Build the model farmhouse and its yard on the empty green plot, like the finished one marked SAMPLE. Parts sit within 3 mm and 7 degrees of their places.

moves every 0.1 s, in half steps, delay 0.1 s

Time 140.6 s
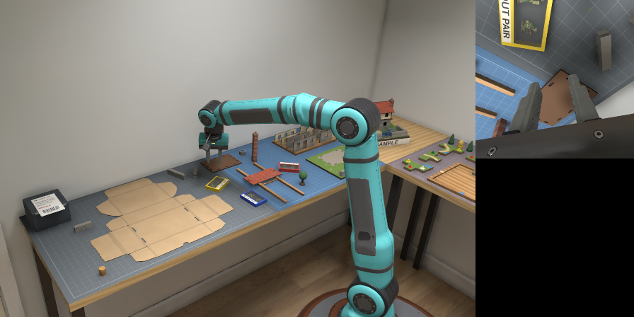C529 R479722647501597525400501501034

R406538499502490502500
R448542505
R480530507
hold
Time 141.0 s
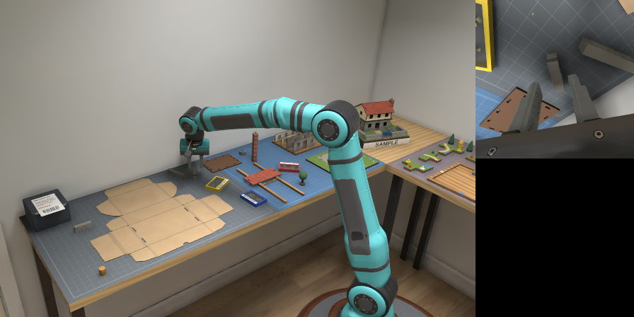C529 R466729647500597526400501497034

hold
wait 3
R504496500
R506496500
hold
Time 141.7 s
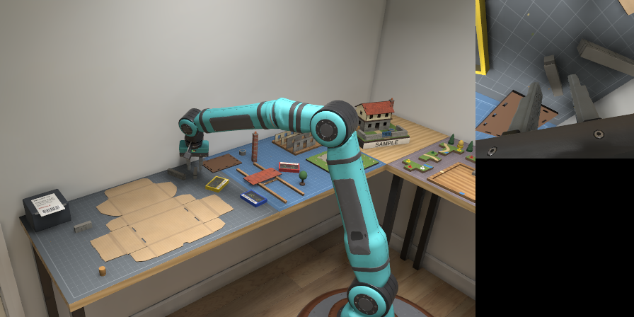C529 R466730648499597526400500497034

hold
R502498500
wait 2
R502506502
R502516506
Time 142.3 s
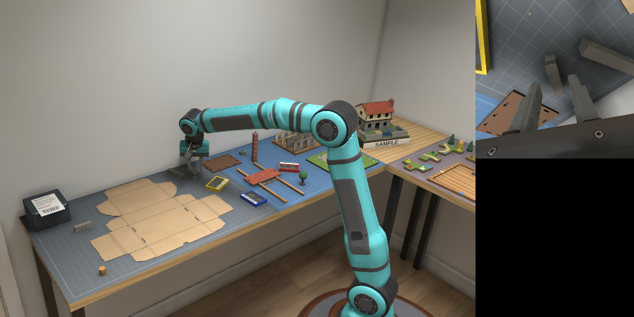C529 R466730648499597526400500497034

R502528508
R502532510
R502526508
R502518506
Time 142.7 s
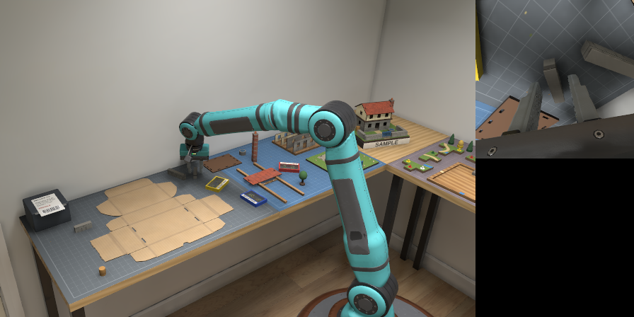C529 R466735649499597526400500497034

R502510502
hold
hold
hold
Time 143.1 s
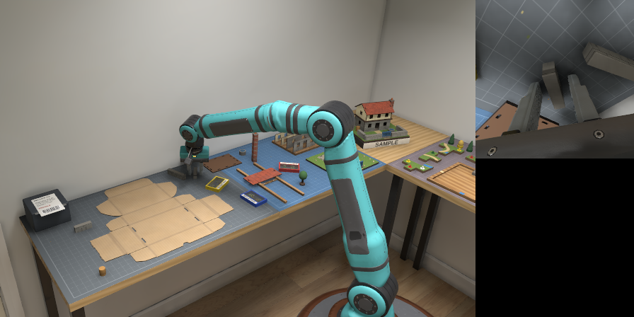C529 R466737650499597526400500497034

R502496500500500500474
hold
hold
hold
R504494498
